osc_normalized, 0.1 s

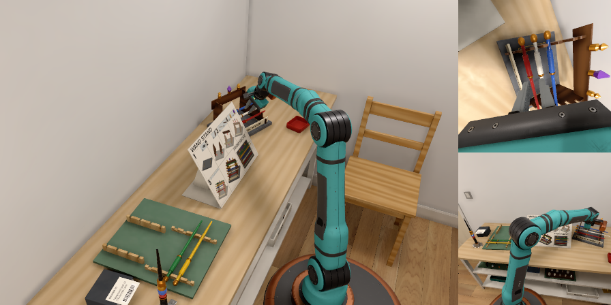R 671 -549 924, 47 -16 -87, 82 -27 50, 19. Camera -17 1121 2004, 34 -72 -60, -90 -44 2

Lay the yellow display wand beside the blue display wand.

[-0.083, 0.118, 0.026, -0.001, 0.011, 0.010, 0.65]
